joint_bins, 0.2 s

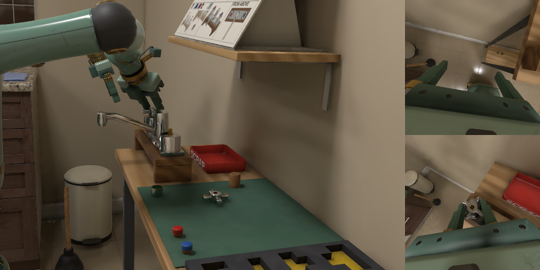R joints 118 19 -106 106 -127 57 42, 551 51 131, 46 44 -77, 69 -72 -1, 36. L joints 72 68 -48 129 113 -117 -87, 473 308 119, 34 0 -94, 0 -100 0, 110. Torso joints 228. Base. Camera 298 -1183 385, 30 92 -25, 95 -30 4

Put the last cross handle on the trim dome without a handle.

128 128 128 128 128 128 128 84 128 128 128 128 128 128 128 255 128 128 128 128
